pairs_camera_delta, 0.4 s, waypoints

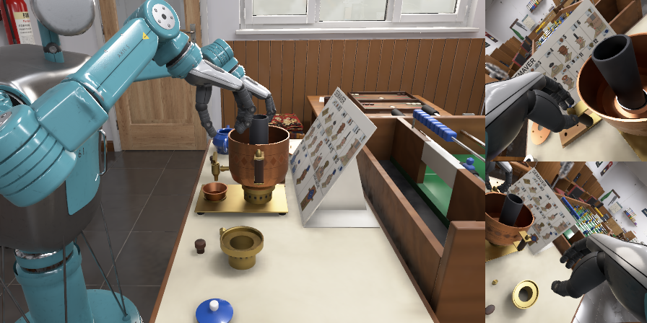R -32 -64 712, 9 90 43, 95 -21 25, 37, tips 15 21 124, 24 73 125, 7 73 125. L 46 -114 1093, 6 92 38, -100 5 5, 20, tips 15 -29 124, 24 -65 126, 7 -64 125. Base. Camera 529, -1 -92 -40

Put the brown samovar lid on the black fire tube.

R: position x=+0 y=+0 z=+0 grip=+1 thumb thumb_x=+0 thumb_y=+0 thumb_z=+0 index index_x=+0 index_y=+0 index_z=+0 | L: position x=+0 y=-17 z=-7 grip=-1 thumb thumb_x=+0 thumb_y=+0 thumb_z=+0 index index_x=+0 index_y=+0 index_z=+0 middle middle_x=+0 middle_y=+0 middle_z=+0 | base forward=+0 left=+0 turn_left=+0.0
